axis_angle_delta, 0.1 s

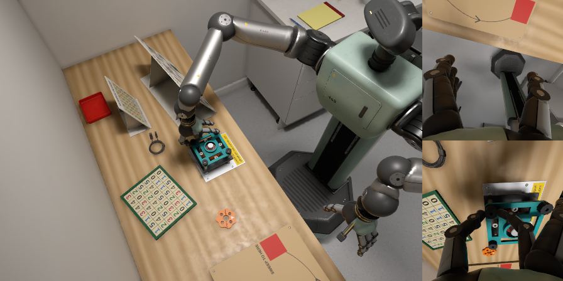R 577 -332 121, -5 1 -100, -99 12 5, 20, tips 0 -22 146, 23 103 128, 0 15 148, -23 103 129. L 440 282 277, 0 0 -100, 0 -100 0, 126, tips 0 76 145, 23 -74 147, 0 -74 147, -23 -74 147. Base. Camera 887 263 1222, -29 -43 -86, -80 61 -4

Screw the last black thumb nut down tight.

right position: -0.1 0.0 0.0; rotation: 0.00 0.00 -1.00 30.0; gripper: 0.5; thumb: 0.0 0.9 -0.3; index: 0.0 0.0 0.0; middle: 0.0 -1.4 -0.5; ring: 0.0 0.1 -0.1
left position: 0.0 0.0 0.0
base: 0.0 0.0 0.0
